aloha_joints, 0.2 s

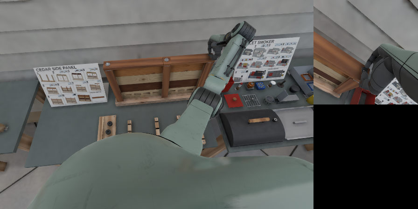R joints 56 53 57 24 -79 -36, 588 -583 1080, 3 1 -100, 95 -30 3, 7, tips 23 37 129, 24 73 131, 8 53 82, -13 50 73. Torso joints 725. Base. Head -24 60. Camera 91 -27 1688, 46 -20 -87, -40 -92 0
[0.983, 0.921, 0.999, 0.422, -1.385, -0.637, 0.06, 0.023, 0.037, 0.129, 0.024, 0.073, 0.131, 0.008, 0.053, 0.082, -0.013, 0.050, 0.073, 0.725, 0.000, 0.000, 0.000, -0.414, 1.045]

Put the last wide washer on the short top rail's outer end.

[0.983, 0.914, 0.985, 0.424, -1.367, -0.645, 0.02, 0.023, 0.040, 0.127, 0.025, 0.069, 0.129, 0.008, 0.053, 0.082, -0.013, 0.050, 0.072, 0.725, 0.000, 0.000, 0.000, -0.413, 1.045]
